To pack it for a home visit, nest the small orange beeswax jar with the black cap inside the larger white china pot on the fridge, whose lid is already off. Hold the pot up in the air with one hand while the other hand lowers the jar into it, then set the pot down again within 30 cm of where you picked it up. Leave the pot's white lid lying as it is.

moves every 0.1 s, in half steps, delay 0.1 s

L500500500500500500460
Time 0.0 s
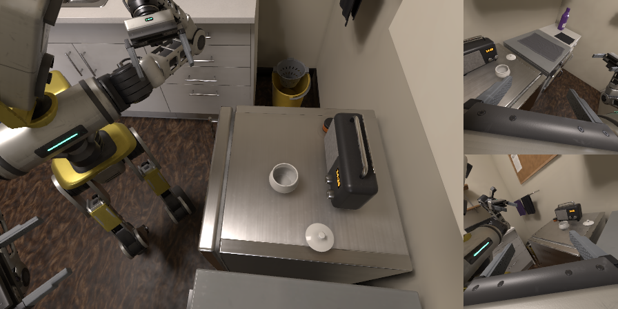C559 R409617275574507567565514426110e341676262 L456600368532550419408497462110e456634447

L513506506500498500460
L532516513500498500461
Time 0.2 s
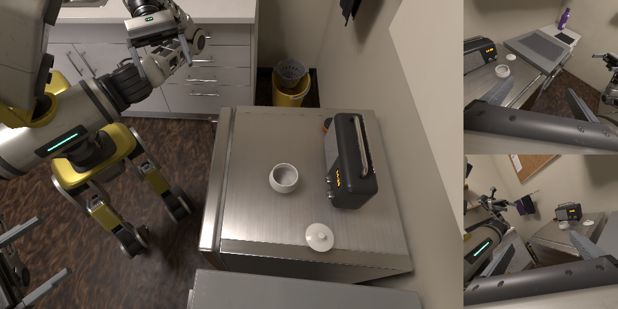C559 R409617275574507567565514426110e341676262 L457601369532550419408497462072e455635448

L556528521498496499500
L579540530499494498500
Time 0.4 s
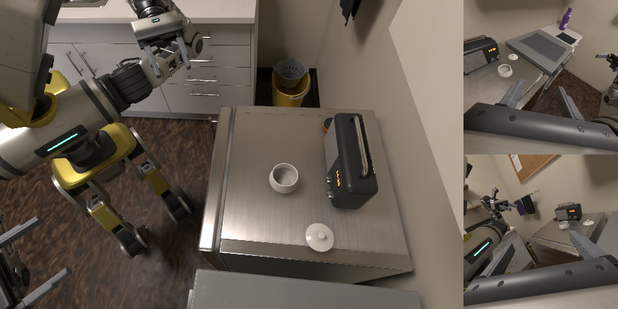C559 R409617275574507567565514426110e341676262 L461603370532549419408497461064e454637448

L590546535501492498500
L594548534501492498500
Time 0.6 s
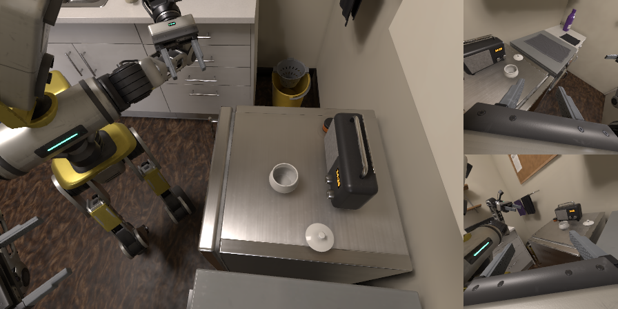C559 R409617275574507567565514426110e341676262 L470607374534549420409497459064e448644448

L593550531499492498500e468544489
L594554529499490498500e476538487
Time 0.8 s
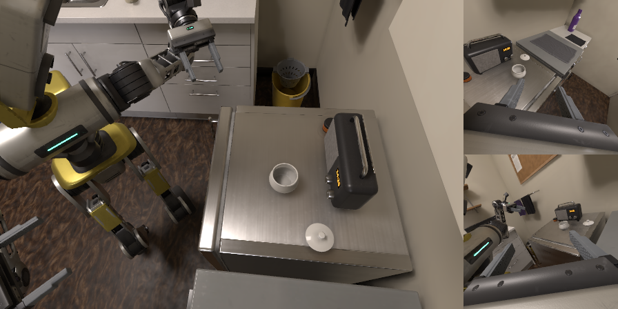C559 R409617275574507567565514426110e341676262 L483614378537548421410497456064e442652447

L593556523499488498500e482530489
L591560516501488498500e486522492
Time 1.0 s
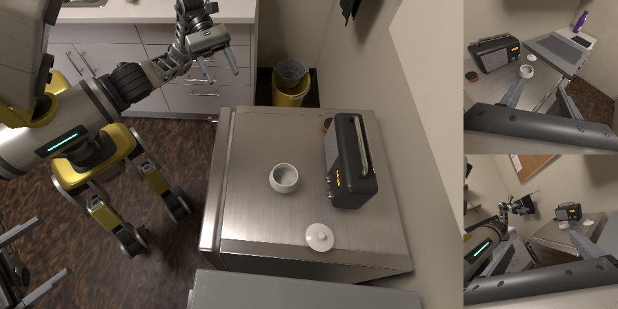C559 R409617275574507567565514426110e341676262 L491619380540547421411497454064e441654446

L591562514501490498500e490518491
L591562514499490496500e496516491
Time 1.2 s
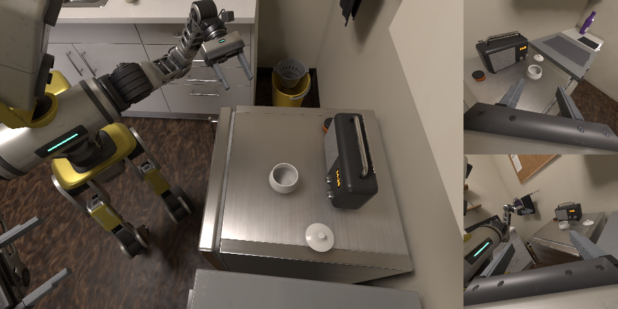C559 R409617275574507567565514426110e341676262 L503627381543547423413498450064e439658444

L593560517499488496500e502512492
L592558519499488498500e510508492
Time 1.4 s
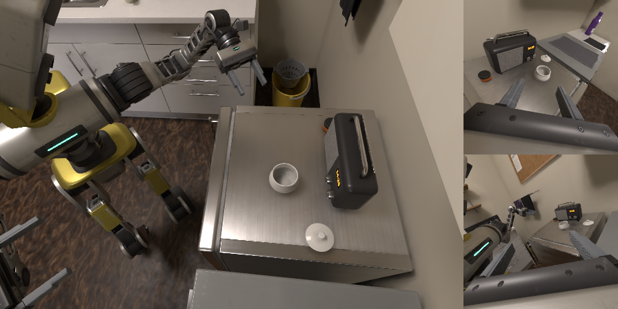C559 R409617275574507566565514426110e341676262 L510632382546546424415499448064e439659444

L593556523499490498500e519504491
L595554525499490498500e527502491
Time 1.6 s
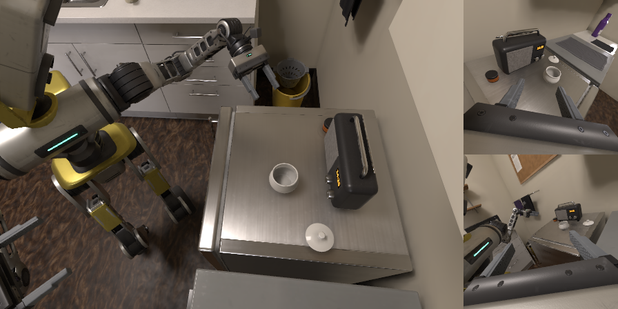C559 R409617275574507566565514426110e341676262 L523640385550545426417499444064e441660442

L595554525499490498500e532498490
L595554525501490498500e536498489
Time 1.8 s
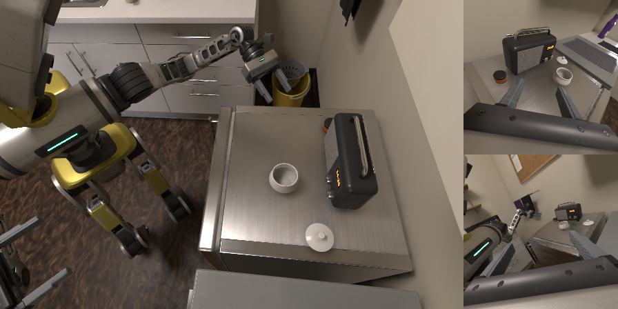C559 R409617275574507566565514426110e341676262 L533647387552544427419499441064e444660441

L595552525501490498500e541496486
L595552525499490498500e543494485
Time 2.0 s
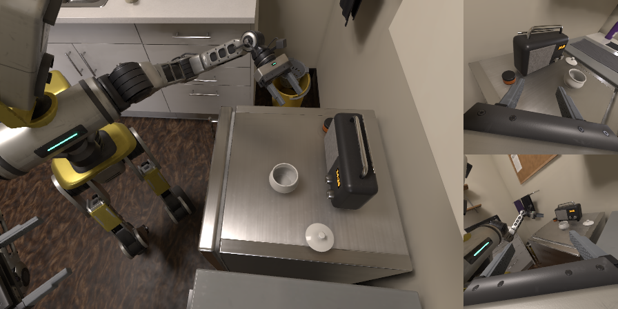C559 R409617275574507566565514426110e341676262 L541651389554544429420499439064e447660440

L595552525499490498500e546492481
L595552525499490498500e551488481
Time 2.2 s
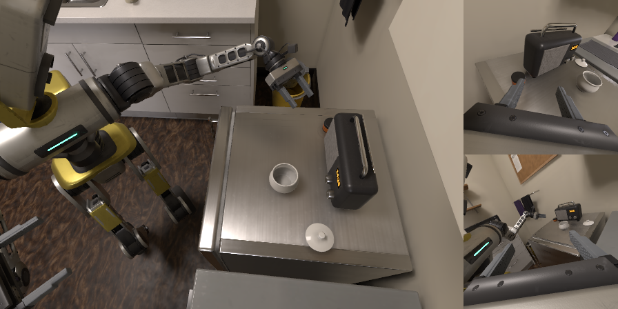C559 R409617275574507566565514426110e341676262 L554659393557543430423499436064e454659437

L580550517499490498500e544480489
L560550508501492498500e532484490
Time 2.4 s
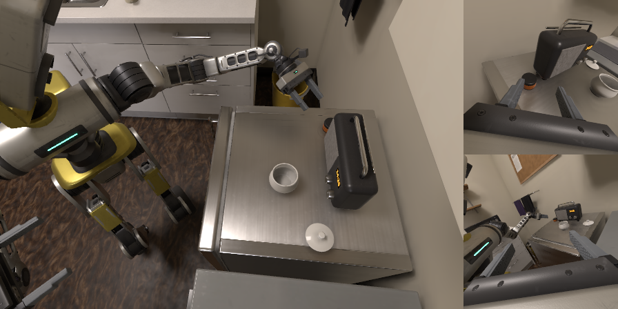C559 R410617275574507566565514426110e341676262 L563665394559543432425499434064e459657436

L537540500e522492489
L520528495e512496495
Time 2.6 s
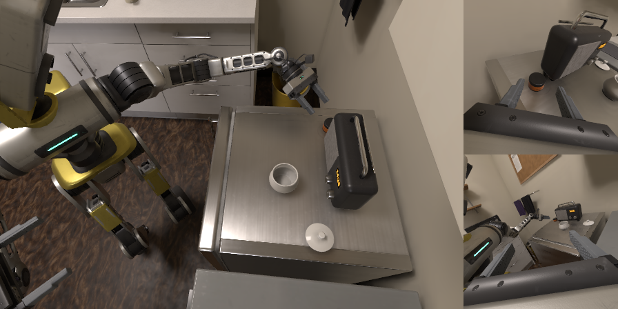C559 R409617275574507567565514426110e341676262 L567670394561543433426500433064e462656434

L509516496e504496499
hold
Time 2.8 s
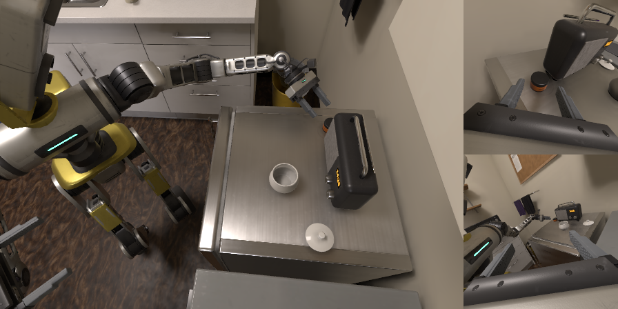C559 R409617275574507567565514426110e341676262 L568672394561543433426500433064e463656434

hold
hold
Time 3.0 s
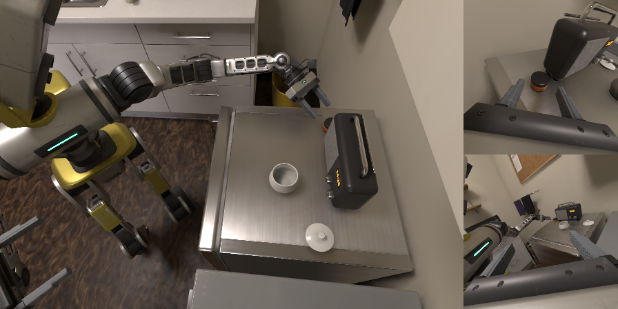C559 R409617275574507567565514426110e341676262 L568672394561542433426500433064e463656434

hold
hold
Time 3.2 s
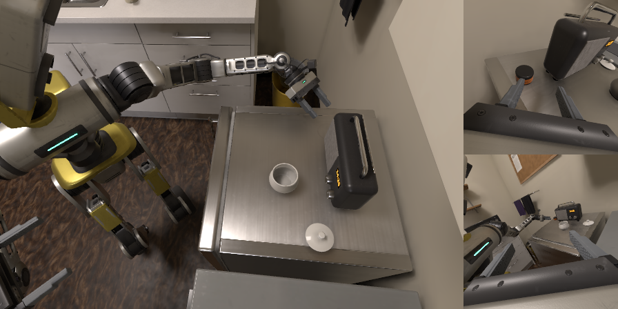C559 R409617275574507567565514426110e341676262 L568672394561542433426500432064e463656434

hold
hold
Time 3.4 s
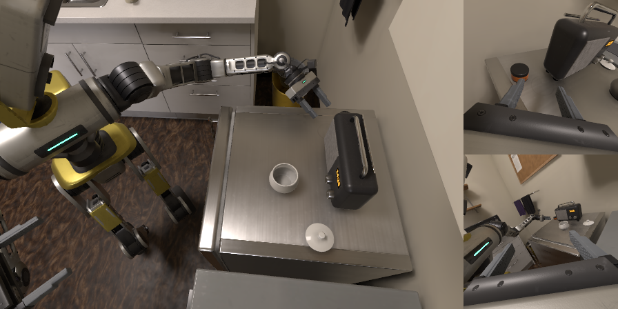C559 R409617275574507567565514426110e341676262 L568672394561542433426500432064e463656434

hold
L509502506
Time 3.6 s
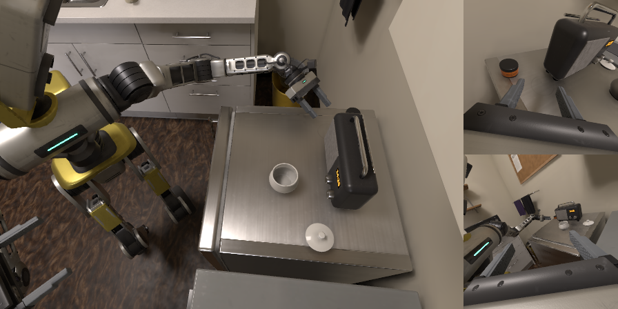C559 R409617275574507567565514426110e341676262 L568672394561542433426500432064e463656434

L522502512e519484497
L534502520e533470494
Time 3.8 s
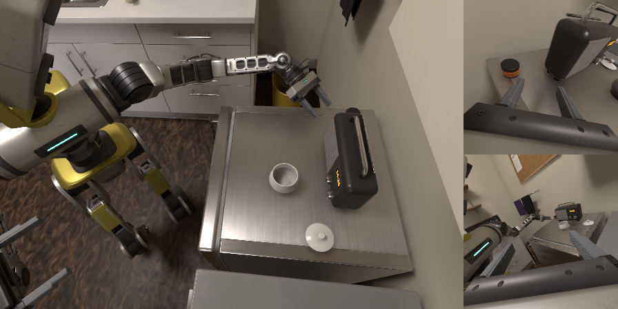C559 R409617275574507567565514426110e341676262 L569672395561543433426500433064e463655434

L541502524e540464488
L539500523e541464486
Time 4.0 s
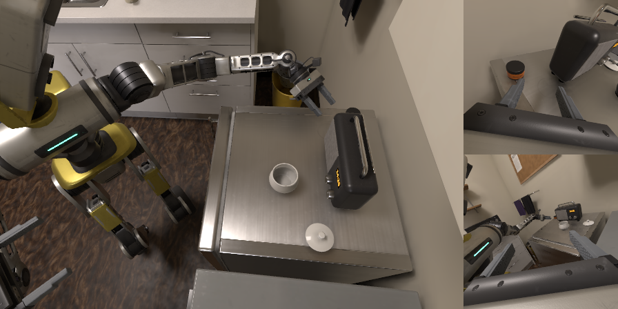C559 R409617275574507567565514426110e341676262 L575672397561543433426500433064e469650432

L534500520e535468485
L523500514e526476488
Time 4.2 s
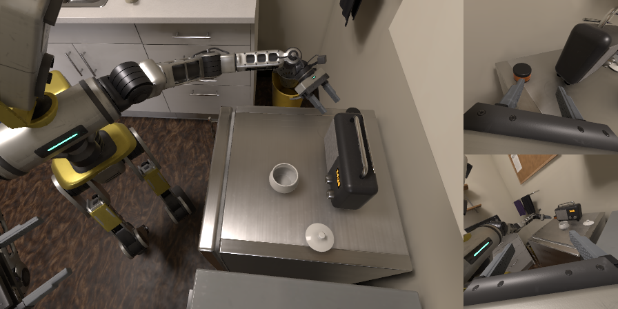C559 R409617275574507567565514426110e341676262 L578672399561543433426500433064e471648432

L514500510e514482493
hold
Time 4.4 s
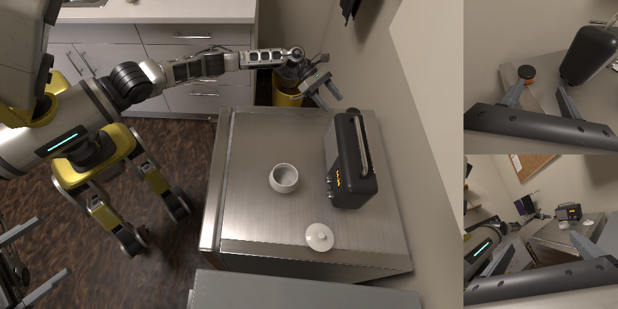C559 R409617275574507567565514426110e341676262 L580672401561543433426500433064e475645430

L502500501
hold
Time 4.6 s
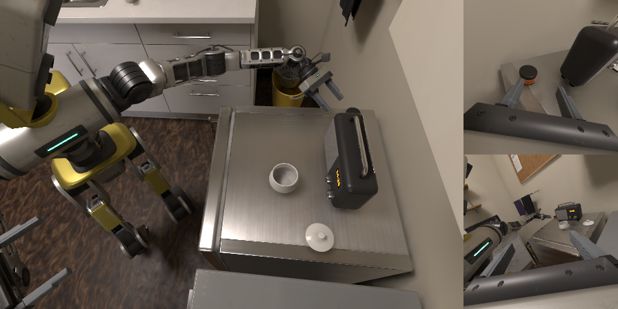C559 R409617275574507567565514426110e341676262 L580672401561542433426500432064e475644430

hold
hold
L504500501500494500500
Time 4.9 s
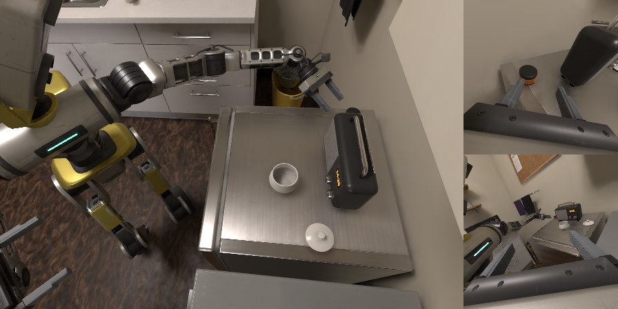C559 R409617275574507567565514426110e341676262 L580672401561543433426500432064e475644430

L508502502501488502500
L510502501505480505500
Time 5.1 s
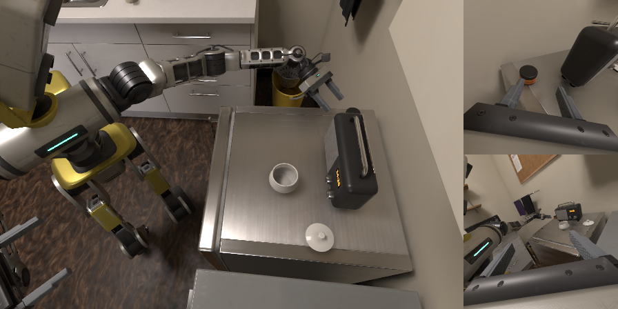C559 R409617275574507567565514426110e341676262 L581672401563543435428500430064e474644431

L514500502506474508500
L514500502506474508500
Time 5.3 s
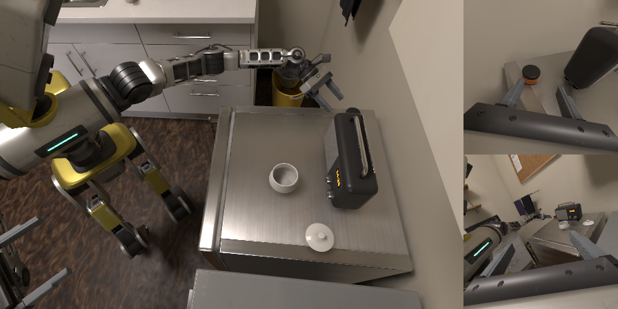C559 R409617275574507567565514426110e341676262 L582673401567546442435500424064e473642433

L514500502504474507500
L512500501505476505500
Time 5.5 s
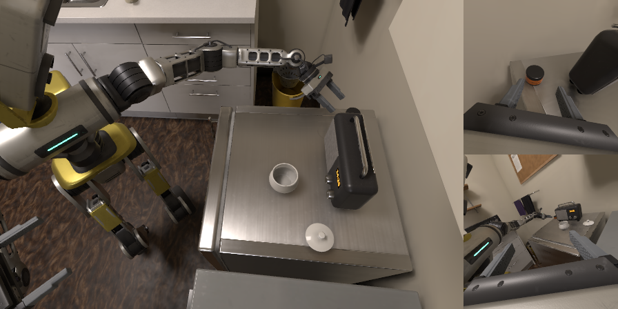C559 R409617275574507567565514426110e341676262 L584673401571549450442500418064e473639434

L510500501503482505500
L506500500501488502500
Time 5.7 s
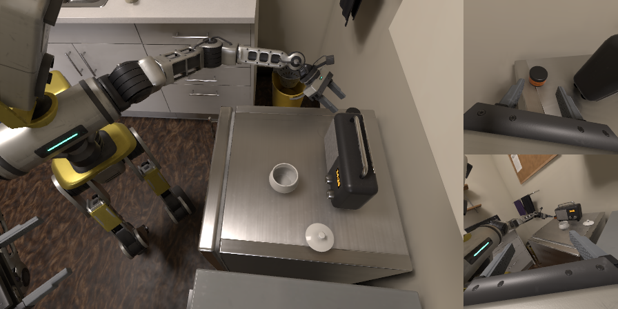C559 R409617275574507567565514426110e341676262 L585673401574551457449500414064e473636435

L504502499501492502500
L502500501
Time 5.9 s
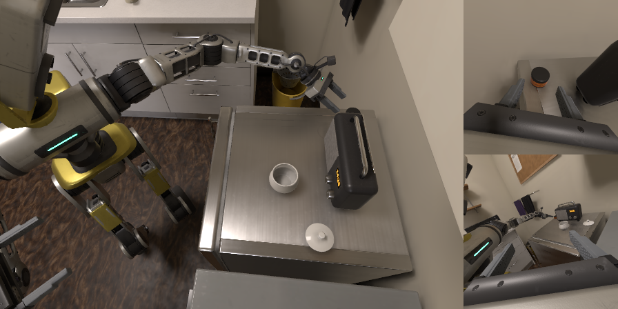C559 R409617275574507567565514426110e341676262 L586673401575552460453500412064e474635435

hold
hold
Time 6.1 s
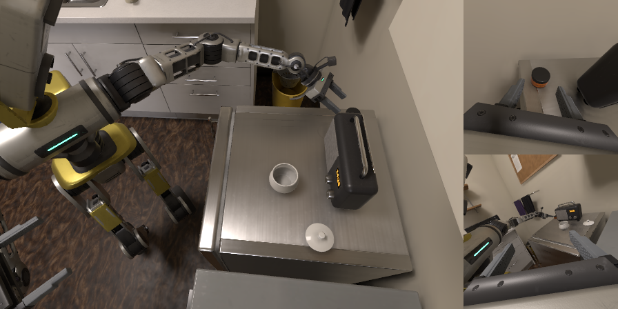C559 R409617275574507567565514426110e341676262 L586673401575553461454500411064e474634435

hold
hold
L507508496499498498500
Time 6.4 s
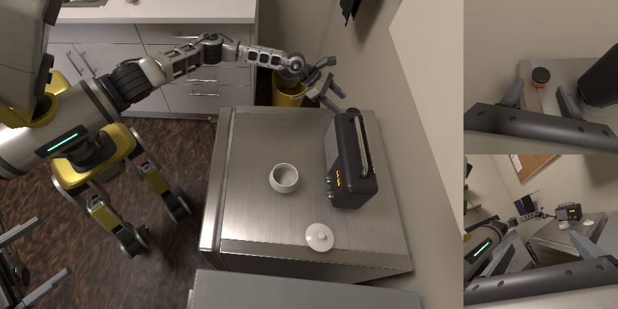C559 R409617275574507567565514426110e341676262 L586673401575553461454500411064e474634435

L515514490497500495500e511492489
L518514488498500493500e520470487
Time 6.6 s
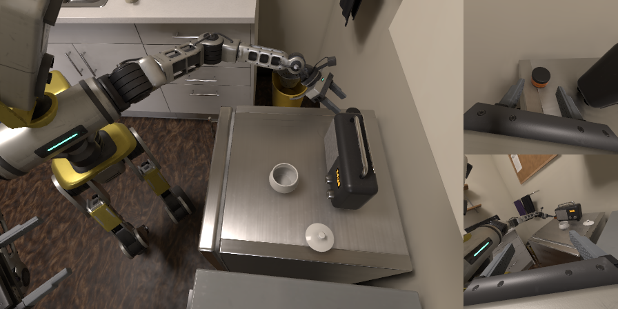C559 R409617275574507567565514426110e341676262 L587674401576551461454500411064e475634434

L515510492498500493500e525456486
L512512495e524460481
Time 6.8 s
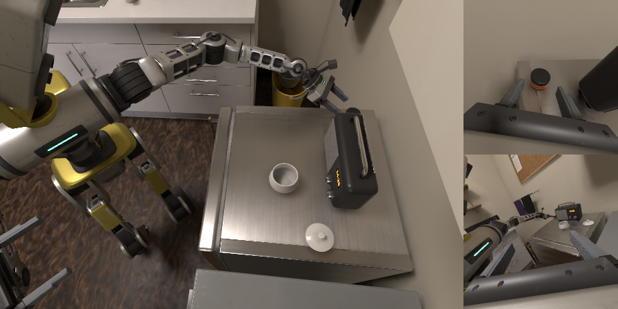C559 R410617275574507567565514426110e341676262 L588675400577549460454500411064e476632433

L512512495499498498500
L512510495497498497500
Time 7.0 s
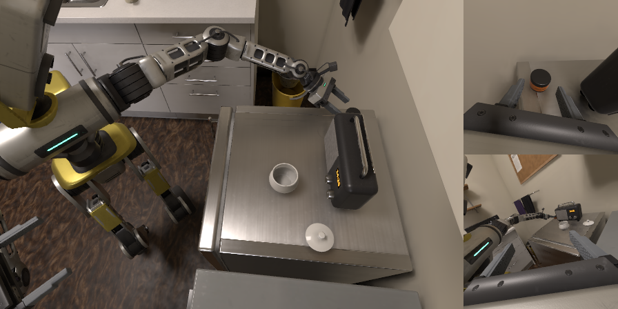C559 R409617275574507567565514426110e341676262 L590676399578548460454500411064e479627431

L512510495497500497500
L512510495499500498500
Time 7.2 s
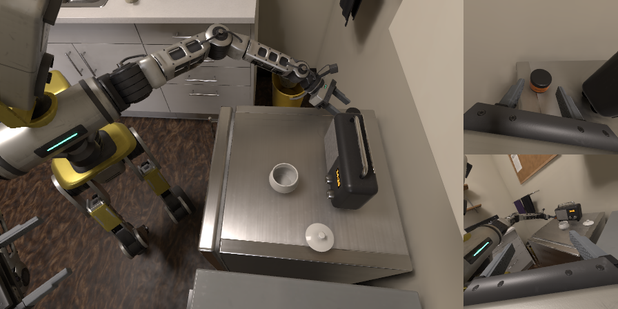C559 R409617275574507566565514426110e341676263 L591678399579547460455500411064e483623427

L510510494499498498500
L512508493497498495500
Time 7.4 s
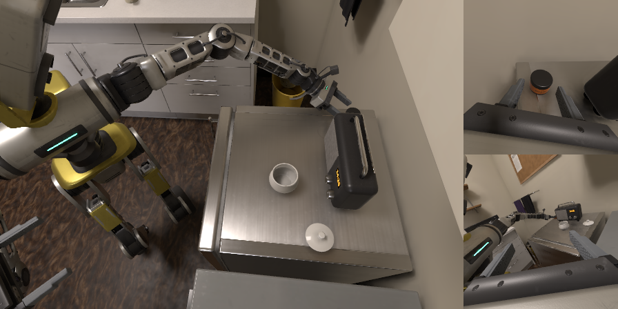C559 R409617275574507567565514426110e341676263 L592679398579546460455500411064e484622426

L519512491497500495500
L526518488497500495500
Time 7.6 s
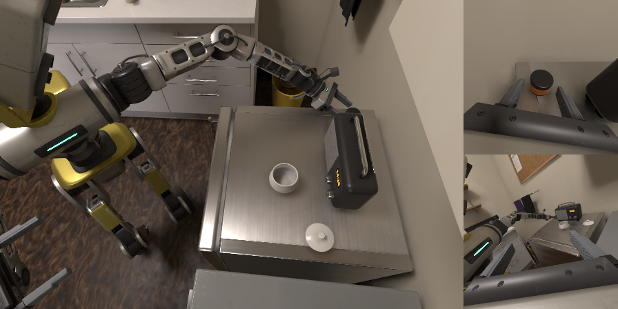C559 R409617275574507567565514426110e341676263 L594680397580544460455500411064e487622420

L523516490
L514510493e508516477
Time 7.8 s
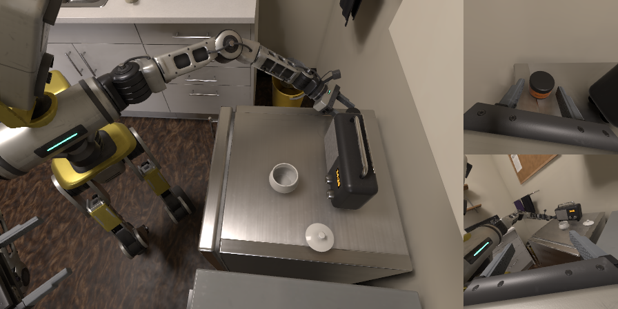C559 R409617275574507567565514426110e341676263 L596682396581543459455500411064e489622417

hold
L502500501500498500500
